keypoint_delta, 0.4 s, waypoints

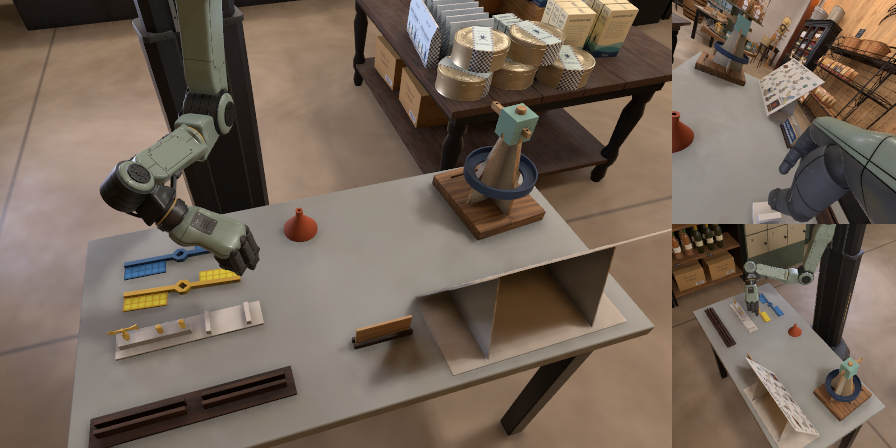R -192 738 570, 17 98 3, 95 -16 -25, 13, tips 19 34 149, 20 79 150, 8 53 90, -13 48 80. Camera 876, 0 74 68, 100 0 0

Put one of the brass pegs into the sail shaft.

R382552409484499514474506510t500500500i500501500m500500500r500500500
